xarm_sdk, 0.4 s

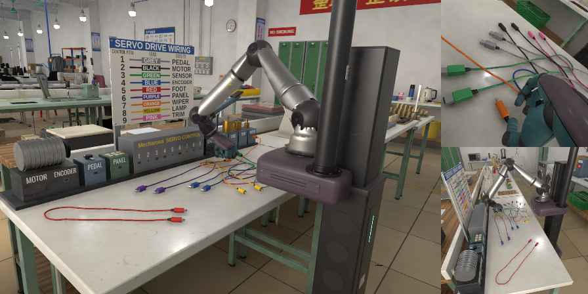R 483 -115 14, 10 -22 -97, -92 -40 0, 11, tips 17 28 105, 18 64 106, 6 43 72, -10 40 64, -21 39 58. Base. Camera -344 893 403, 63 -74 -25, -75 -66 4
arm.set_servo_cartesian([483.0, -114.7, 14.3, 180.0, -13.9, -66.4])
arm.set_gripper_position(96)
arm.move_thumb(17.0, 27.7, 105.3)
arm.move_index(17.9, 63.8, 106.1)
arm.move_middle(6.3, 43.2, 72.2)
arm.move_ring(-9.8, 40.2, 64.0)
arm.move_little(-21.0, 39.4, 58.2)
base.move(0.0, 0.0, 0.0)

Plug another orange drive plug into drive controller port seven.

arm.set_servo_cartesian([475.4, -96.0, 30.3, 179.8, -13.9, -66.4])
arm.set_gripper_position(134)
arm.move_thumb(17.0, 25.7, 106.7)
arm.move_index(16.6, 68.5, 107.6)
arm.move_middle(6.3, 43.2, 74.2)
arm.move_ring(-9.9, 40.1, 65.5)
arm.move_little(-21.0, 39.3, 59.7)
base.move(0.2, 0.0, 0.0)
